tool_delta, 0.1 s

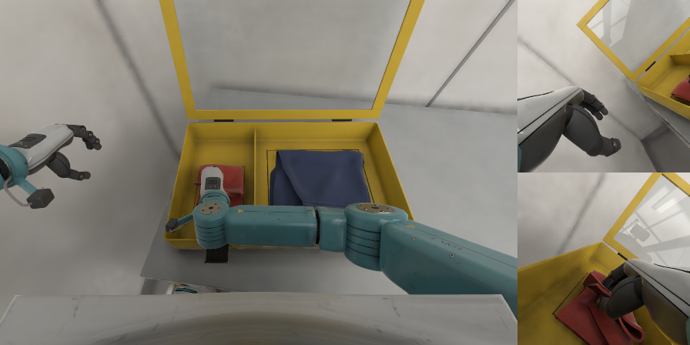R -130 568 305, -14 94 30, -2 -30 95, 3, tips 17 43 120, 21 60 124, 4 61 123. L -359 401 283, 2 96 27, -7 27 -96, 50, tips 15 -14 124, 21 -79 125, 4 -79 126. Base. Head 0 58. Camera 604, 0 85 53, 100 0 0

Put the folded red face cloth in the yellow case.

R500499500500500500497t502520491i499480492m501491497 L500500500500500500501t500500500i500500500m500500500
